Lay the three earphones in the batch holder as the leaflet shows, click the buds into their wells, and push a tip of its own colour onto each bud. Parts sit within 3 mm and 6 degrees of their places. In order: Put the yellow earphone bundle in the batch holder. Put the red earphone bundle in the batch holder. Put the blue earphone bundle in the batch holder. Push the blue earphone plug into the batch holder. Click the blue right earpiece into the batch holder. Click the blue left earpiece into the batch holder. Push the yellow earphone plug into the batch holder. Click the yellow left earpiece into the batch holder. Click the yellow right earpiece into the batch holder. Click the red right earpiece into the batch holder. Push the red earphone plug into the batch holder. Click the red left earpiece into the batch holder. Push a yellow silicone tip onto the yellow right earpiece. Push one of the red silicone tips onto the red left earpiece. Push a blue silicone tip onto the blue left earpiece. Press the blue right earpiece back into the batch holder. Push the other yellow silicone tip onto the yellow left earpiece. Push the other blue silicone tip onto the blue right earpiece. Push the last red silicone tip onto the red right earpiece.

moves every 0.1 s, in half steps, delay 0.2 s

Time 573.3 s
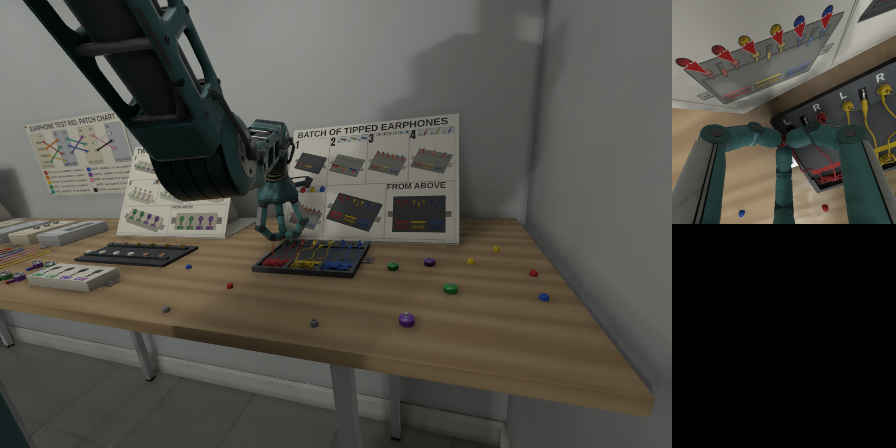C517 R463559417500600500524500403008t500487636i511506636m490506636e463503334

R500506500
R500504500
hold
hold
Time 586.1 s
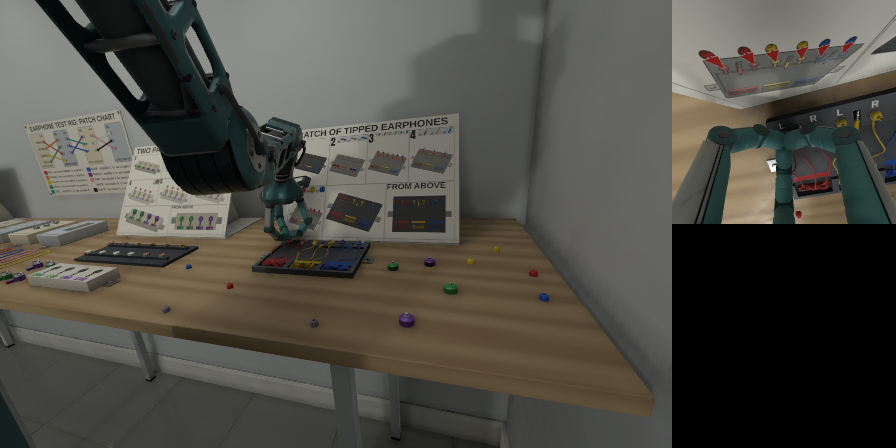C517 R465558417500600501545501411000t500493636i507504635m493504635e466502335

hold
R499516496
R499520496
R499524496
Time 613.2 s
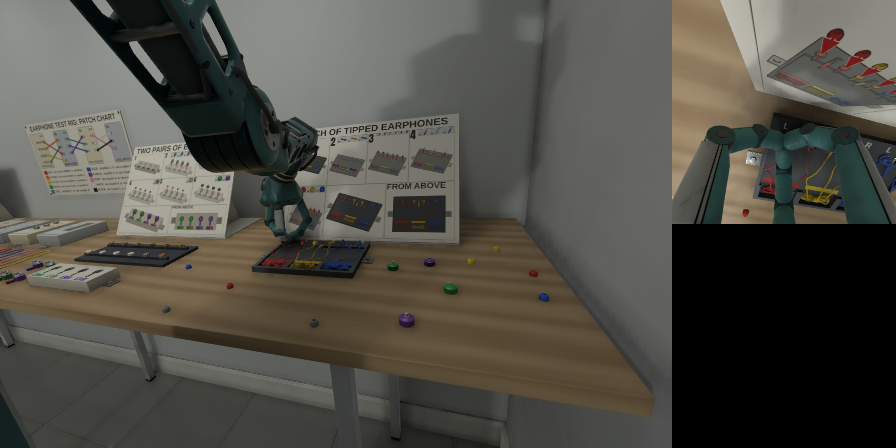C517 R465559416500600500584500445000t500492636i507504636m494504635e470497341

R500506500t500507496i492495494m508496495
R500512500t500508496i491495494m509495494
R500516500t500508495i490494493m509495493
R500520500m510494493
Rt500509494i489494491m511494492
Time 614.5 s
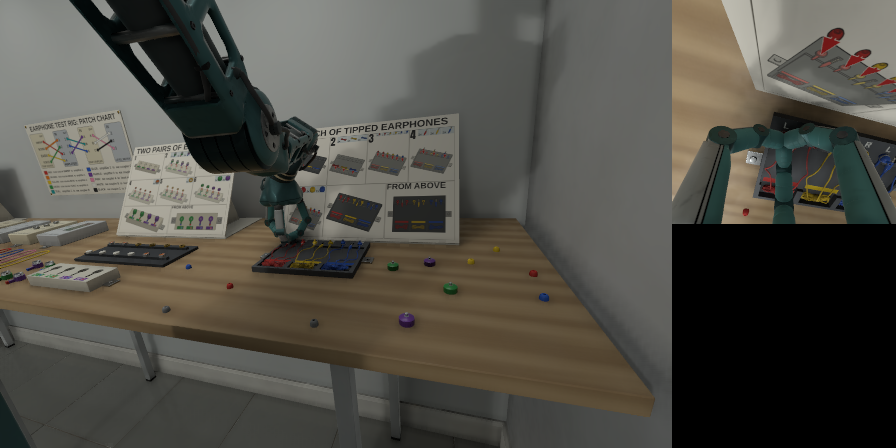C517 R465559416500600500584500445000t500492637i507504637m494504637e470497341

Ri483490484
Rt500514489i483490483m517490484
Rt500514488i482490482m517490483
Rt500511491i486492487m514492487
R500496500t500504497i495497496m505497496
Rt500499500i501500500m499500500
Rt500498500i501501500m499501500
Rt500497500i502501500m498501500
R500500500t500496500i504502500m496502500
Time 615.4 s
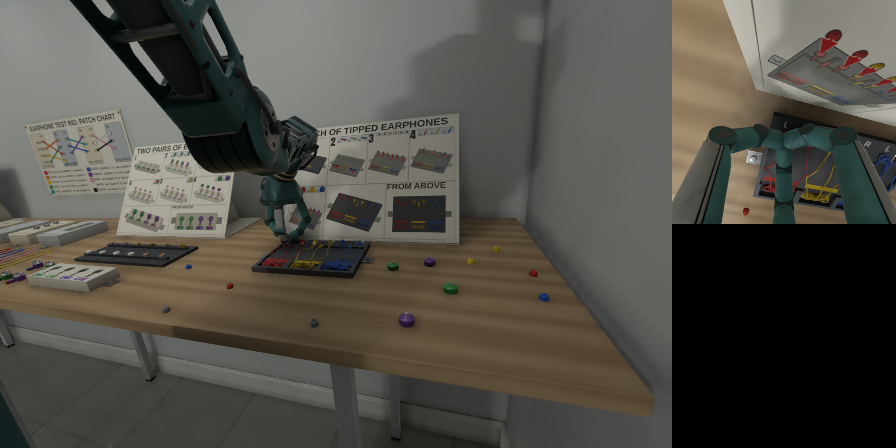C517 R465558416500600500584500445000t500492638i507504637m494504637e470497341

R500498500t500493499i507504499m493504499
R500492498
R500490498m496502500
R500494498t500499500i501501500
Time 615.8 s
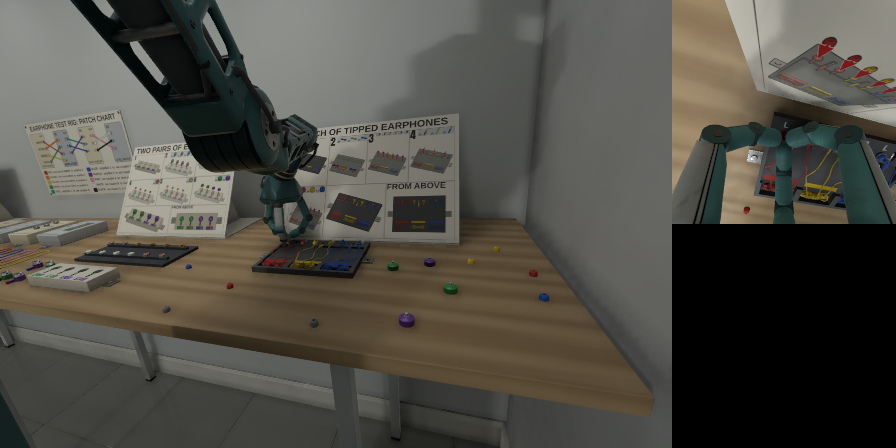C517 R465558416500600500584500445010t500486637i511507637m489506636e470497341

hold
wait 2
R497486474500506500500t500501499i499499499m501500499
R492472444500512500500t500504498i495497497m505497497
R487472417500518500500t500503500i498499500m502499500
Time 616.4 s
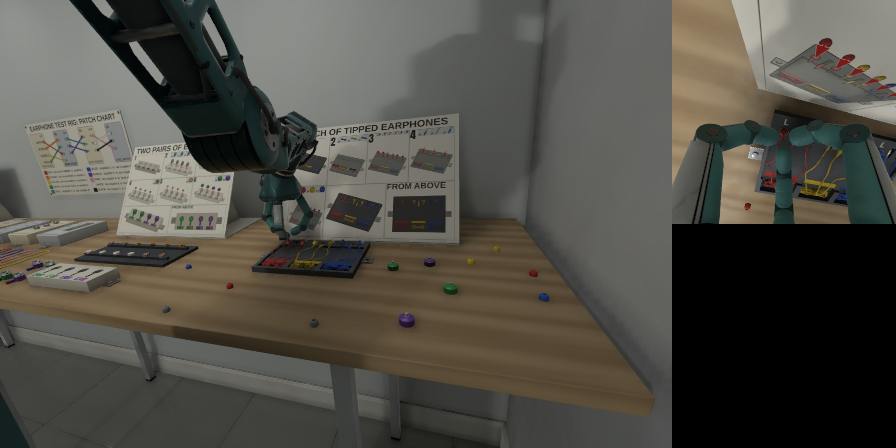C517 R465556416500600500583500445015t500484637i514508637m486508636e469499339

R484480407500524500500t500503499i497498498m503498498
R484488407498526500500t500507496i492495494m508495494
R487490417498524500500t500501499i498499499m501499499
R489492435498518500500t500503498i496498498m504498498
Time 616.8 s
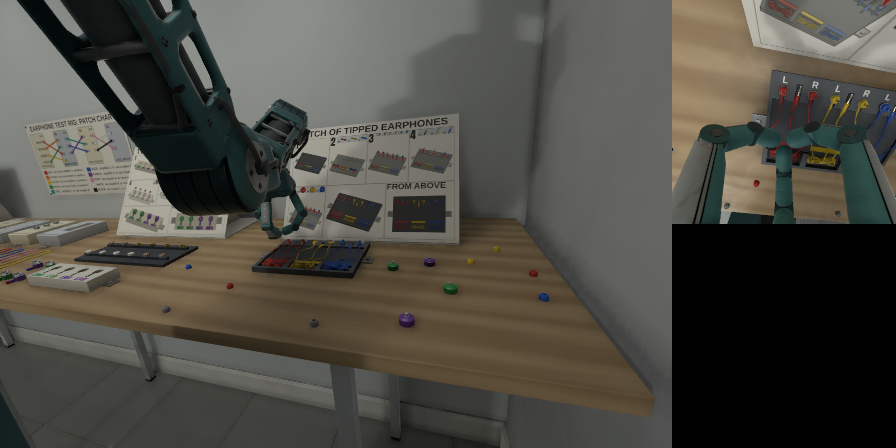C517 R463551402500600501576501435009t500487636i511506635m489506635e467508326

R491494451498510500500t500496503i503502503m497502503
R495496474m497502503
R498500490498502499500i503502503
Rt500499501
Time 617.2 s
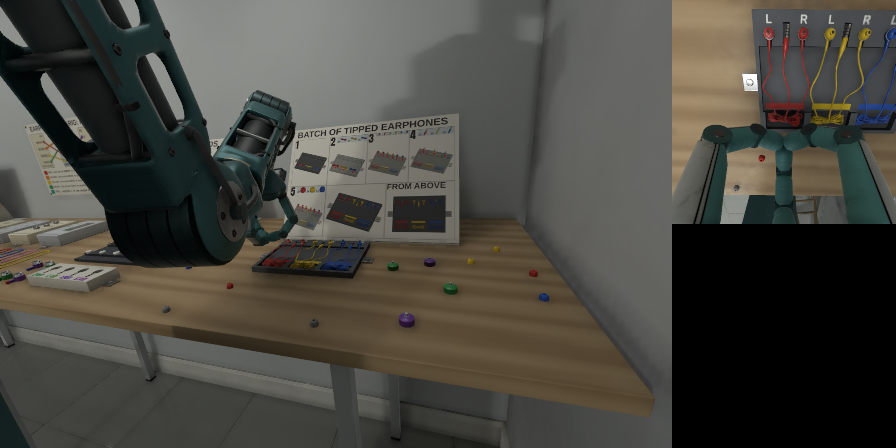C517 R460550387500600501567501426002t500490634i508505634m492504633e464514312

hold
hold
hold
R505528513500516500500
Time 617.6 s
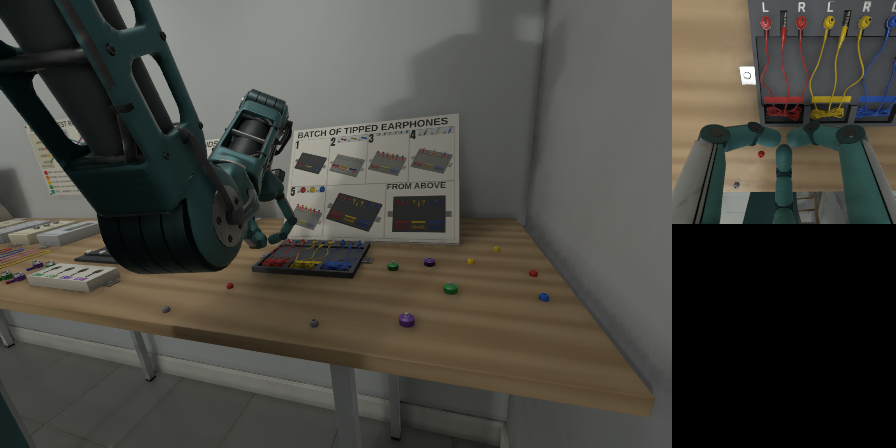C517 R460550386500600500566500425009t500487637i511506636m489506636e464515312

R509556527500530500500
R507562521500524500500
R503546512502510500500
R500526502
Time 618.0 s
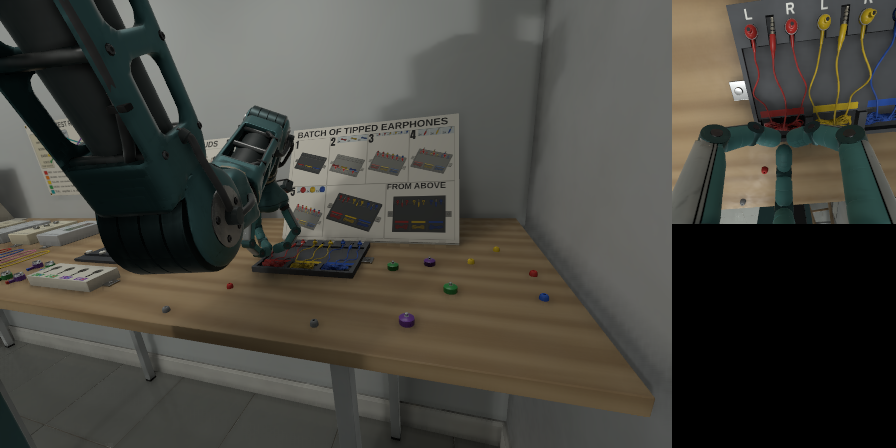C517 R461558390500600499555499417009t500487637i511506636m489506636e464515312

R500510498502498500500
R500504498500490500500
R500504498500480500500m499501502
R500504498500476500500
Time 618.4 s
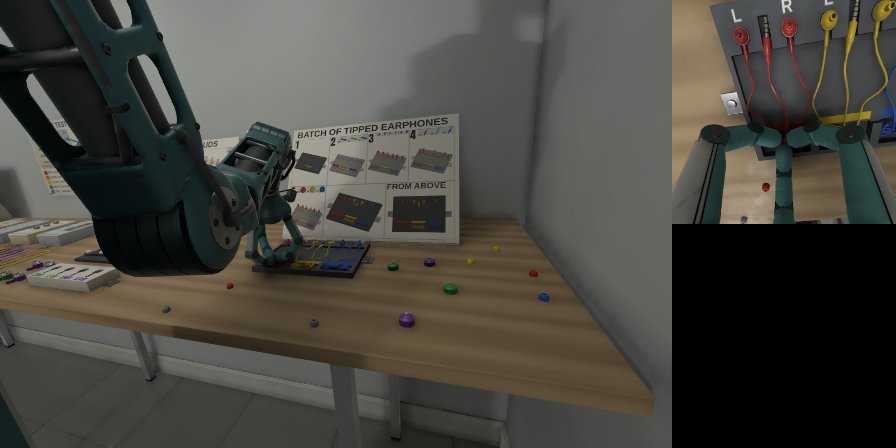C517 R461561390500600500555500417008t500487636i511506636m490506635e464515311

R501504496500474500500
R501504496498474500500
R501504498498476500500
R500504498500484500500m499501502
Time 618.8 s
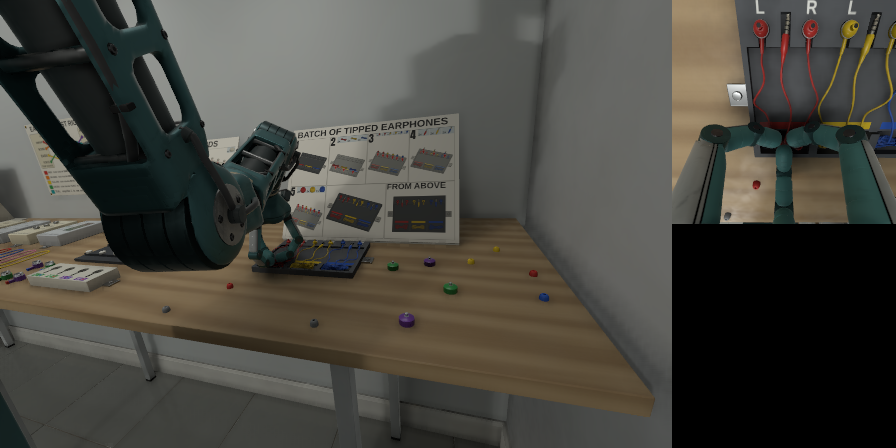C517 R461561390500600501569500427008t500488636i511506636m489506636e464514312

R501504498500494500500t500499502
R501504498500506500500
R502504500498512500500
R502502500m498501502
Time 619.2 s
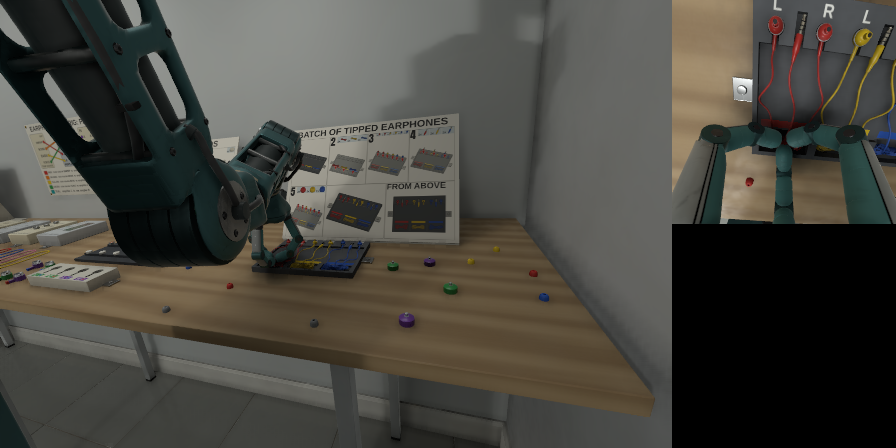C517 R461561390500600501574501432008t500488636i511506636m489506636e465514313

R502498500
R500490500
R500484500t500499501m500500499
R500486500t500500499m501499499
